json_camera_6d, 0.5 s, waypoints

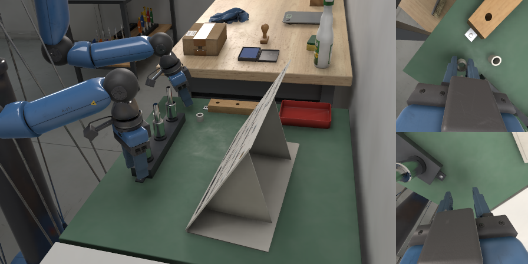R -151 87 955, 7 84 54, 57 41 -71, 46. L -38 -110 1343, 35 74 58, 30 50 -81, 23. Base. Camera 669, -7 -84 -54
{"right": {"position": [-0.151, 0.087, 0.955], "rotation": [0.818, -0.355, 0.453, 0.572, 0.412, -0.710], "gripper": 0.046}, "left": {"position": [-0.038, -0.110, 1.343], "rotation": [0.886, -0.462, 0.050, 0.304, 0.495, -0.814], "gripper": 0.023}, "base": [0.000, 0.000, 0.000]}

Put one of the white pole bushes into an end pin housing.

{"right": {"position": [-0.151, 0.087, 0.954], "rotation": [0.818, -0.356, 0.452, 0.572, 0.412, -0.710], "gripper": 0.046}, "left": {"position": [-0.056, -0.183, 1.265], "rotation": [0.877, -0.475, 0.072, 0.331, 0.489, -0.807], "gripper": 0.000}, "base": [0.000, 0.000, 0.000]}
